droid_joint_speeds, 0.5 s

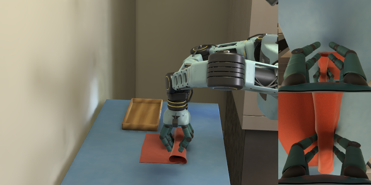R joints 75 29 -94 107 -106 83 80, 400 -53 26, 0 0 -100, -100 1 0, 32, tips 19 -22 132, 19 26 132, -19 25 132, -19 -22 132. L joints 115 43 -124 119 -81 68 68, 405 152 105, 0 0 -100, 100 -1 0, 20, tips 18 18 131, 19 -18 131, -19 -18 131, -19 18 131. Torso joints 719. Base. Camera 363 1564 754, 11 -94 -31, -99 -12 0

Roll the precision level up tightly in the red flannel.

[-0.12, -0.29, 0.17, -0.88, 0.88, 0.44, -0.62, 0.85, 0.000, 0.011, -0.006, 0.000, -0.016, -0.010, 0.000, -0.016, -0.010, 0.000, 0.017, -0.011, 0.00, 0.00, 0.00, 0.00, 0.00, 0.00, 0.00, 0.82, 0.000, 0.000, 0.000, 0.000, 0.000, 0.000, 0.000, 0.000, 0.000, 0.000, 0.000, 0.000, 0.000, 0.000, 0.000, 0.000]
